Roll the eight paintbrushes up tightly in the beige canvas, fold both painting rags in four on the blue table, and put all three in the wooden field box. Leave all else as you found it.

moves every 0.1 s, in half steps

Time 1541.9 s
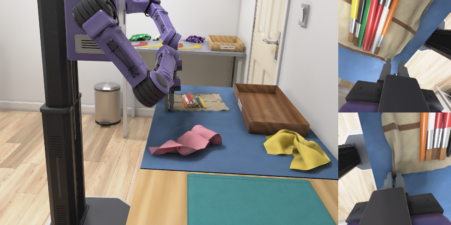C519 R503618602507600500599493509012e487573519 L504609652499600500406499467022e475520724

R500500500500500500500
hold
R499500498
R493500498498500501500
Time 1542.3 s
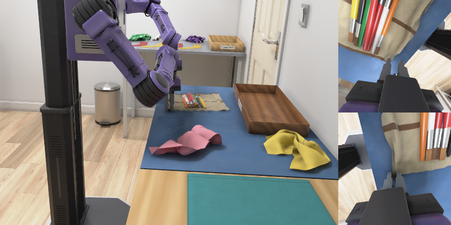C519 R503618601507600500599493509012e488572519 L504609652499600500406499467022e475520724

R486500499500500503500
R480500499e494506500
R477500498501500504503e492506497
R476500497e492506497
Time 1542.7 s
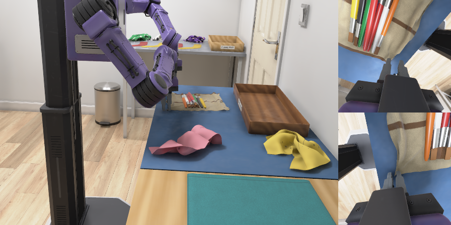C519 R500618601505600500599495509015e487573518 L504609652499600500406499467022e475520724

R479500497501500504500
R486500499500500503500
hold
hold
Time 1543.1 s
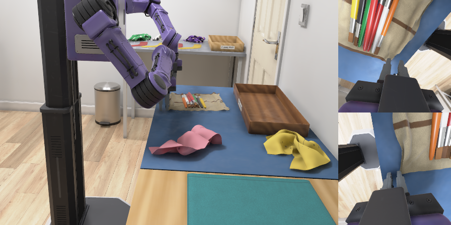C519 R498618601504600500599496509015e486573518 L504609652499600500406499467022e475520724

hold
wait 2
R500492500 L500494503
R503484500 L504488507500502500500
R510468502 L516478515500506500500
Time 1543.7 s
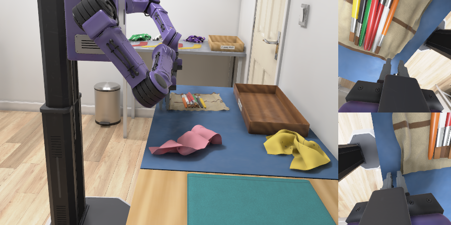C519 R498617601504600500600496509015e487573518 L504608653499600500406499467022e474520724

R521454506502500499503e521484506 L527472522497508500500
R538448510502500496500e526480512 L545470527497510500500
R556448512e527478516 L556474531497510500500
R568456515502500496500e530476519 L566480530500510500500
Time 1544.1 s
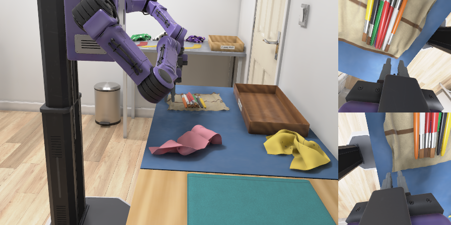C519 R505608603506600501599494509018e491570520 L511603657500600498404499473022e471518726

R578464517e527478522 L569484527500508500500
R583472516e524482524 L570488526500508500500
R584476517503500497503e521484527 L572490525497508500500
R584482514e518486527 L572494525497508500500
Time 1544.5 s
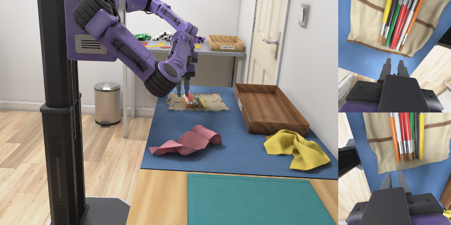C519 R517604605506600502599494509021e495566524 L522601661499600498403499477022e473517725

R583486516e516488528 L574496524499508498500
R587490515502500496500e516488531 L574498524499506498500
R587492515e516488534 L574500521499506498500
R587496515502500496500e515486535 L574502521499506498500
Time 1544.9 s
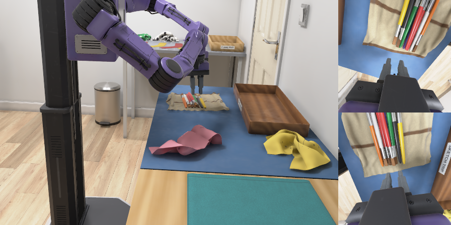C519 R533602608508600503599492509021e498564529 L536601666499600497402498481022e478517722

R586498513e513486536 L574504518499508498500
R586502513502500496500e512486538 L575506517499508498500
R586504510503500495503e513484536 L574508515499508498500
R580508507e512484532 L569512512497508500500
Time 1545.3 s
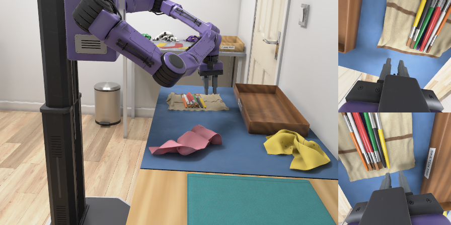C519 R548602611509600504599491509024e501561536 L548602669499600496401498486022e484517718

R571510505e509484529 L559512510497508500500
R554510504502498496500e507488523 L545510506499508498500
R535508501 L530508503
R518506500 L516504500
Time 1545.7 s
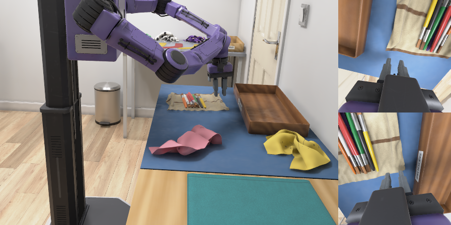C519 R556604611510599504599490510024e502559541 L556604670499600495401498490022e489519714

hold
hold
L500500500
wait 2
R502502499 L502504499
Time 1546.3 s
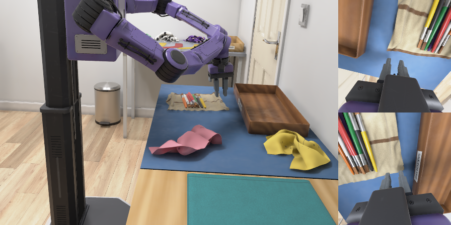C519 R557604611511599505599489510024e502558541 L556604670499600495401499490022e489519713

R504506499 L503506495
R510512499 L506512492
R516516500501500502500 L508516488
R520520501 L511520485
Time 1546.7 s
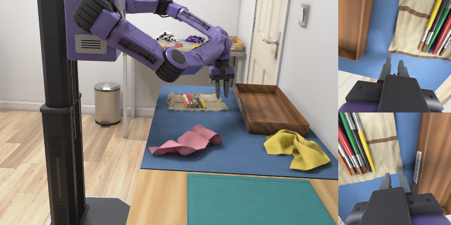C519 R558605611510599505599489510024e502558542 L557606669499600495401499490022e491520712

R520522501 L512522484
R520522501500500503500 L512524484
R518524500 L511524485e514518485
R517524501e499500520 L509524486
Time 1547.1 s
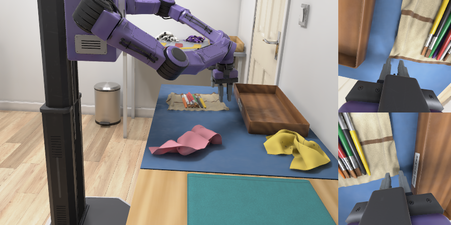C519 R562610612509600505599491510024e503557544 L559610666499600495400499490022e494521709

R516526500500498500500 L509526489e508516488
R514526501500498500500 L509524489e509514486
R511530501500498500503 L506528489
R508530501 L505528490
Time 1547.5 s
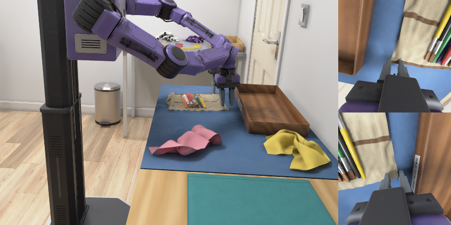C519 R564614612508600505599491511027e502557548 L561614665499600495401499490022e496524707

R508526501501500502500 L505526493
R506522500 L502522496
R503516500 L502516499
hold
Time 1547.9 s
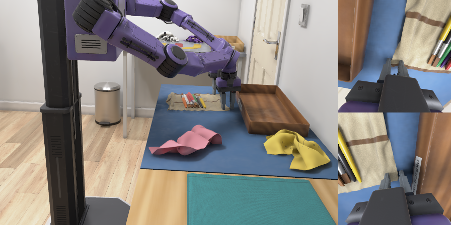C519 R565618612507600505599492511027e502556549 L561618664499600495401499490022e497526705

hold
hold
R499504498500500500496 L500502500500500500496
R497504500
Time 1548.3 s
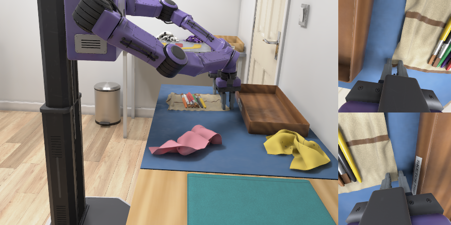C519 R565618612508600505599492511023e502556549 L561619664499600495401499490018e497526705

R496504498500500500496 L497502500500500500496
hold
R497504500500500500496 L497502500500500500496
R497504500
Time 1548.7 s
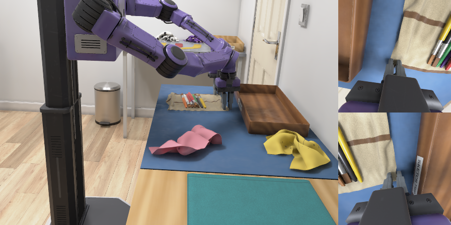C519 R565618612508600505599492511015e502557549 L561619664500600495400499490010e497526705

R496504501500500500496 L498502501500500500497
R494504500
R497504500500500500497 L498502501498500501497
hold
